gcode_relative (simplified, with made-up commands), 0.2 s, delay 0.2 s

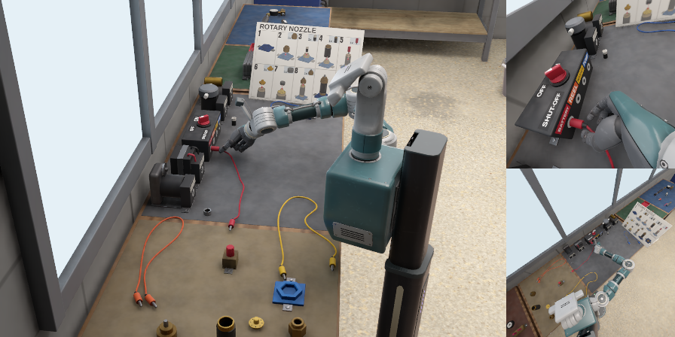R 644 -328 39, 61 44 -66, 31 -90 -32, 10, tips 15 29 124, 16 64 126, 6 43 74, -10 40 66, -22 39 59. Base. Camera -312 1356 1128, 38 -77 -52, -89 -45 0

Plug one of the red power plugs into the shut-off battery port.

G91 G1 X2.5 Y1.0 Z0.1 A0.0 B0.0 C0.0 S2.5
M100 (thumb) 0.1 2.1 0.0
M100 (index) 0.7 -3.6 0.1
